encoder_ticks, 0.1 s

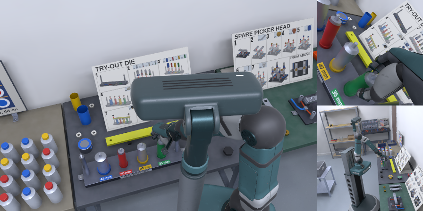R joints -53 3 142 -2 0, 292 327 109, 0 0 -100, 61 79 0, 39, tips 15 19 125, 21 73 126, 4 73 125. Torso joints 625. Base. Camera -363 160 1166, 61 16 -77, 24 -97 -1
1451,2077,3665,2030,2048,39,15,19,125,21,73,126,4,73,125,625,0,0,2048

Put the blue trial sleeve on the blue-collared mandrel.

1450,2077,3665,2030,2048,43,15,18,125,21,76,126,4,75,125,625,0,0,2048
